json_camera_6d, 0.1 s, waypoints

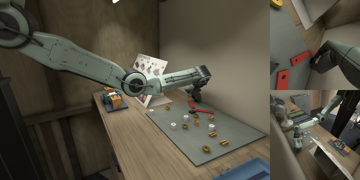R 380 55 939, 56 67 48, -37 -32 87, 3, tips 20 40 148, 21 73 150, 8 52 82, -13 49 73. Base. Camera 1277, -7 -93 -37
{"arm": {"position": [0.380, 0.055, 0.939], "rotation": [-0.742, 0.667, -0.066, -0.367, -0.321, 0.873], "gripper": 0.003, "thumb": [0.020, 0.040, 0.148], "index": [0.021, 0.073, 0.150], "middle": [0.008, 0.052, 0.082], "ring": [-0.013, 0.049, 0.073]}, "base": [0.000, 0.000, 0.000]}

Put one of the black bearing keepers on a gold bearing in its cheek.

{"arm": {"position": [0.358, 0.032, 0.919], "rotation": [-0.742, 0.667, -0.069, -0.367, -0.318, 0.874], "gripper": 0.000, "thumb": [0.021, 0.044, 0.147], "index": [0.022, 0.068, 0.149], "middle": [0.008, 0.053, 0.077], "ring": [-0.013, 0.050, 0.070]}, "base": [0.000, 0.000, 0.000]}
